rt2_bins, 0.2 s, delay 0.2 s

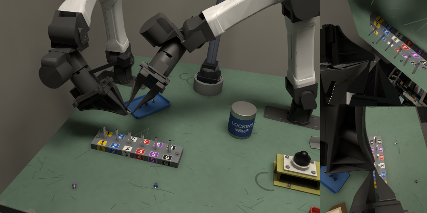R 356 -132 111, 1 56 -83, 98 17 12, 6. L 348 -114 121, 83 -25 -50, -6 85 -52, 17. Camera 899 188 577, -75 -31 -59, -38 92 0

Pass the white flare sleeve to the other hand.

0 128 129 128 128 130 126 247 128 129 128 132 127 126 196
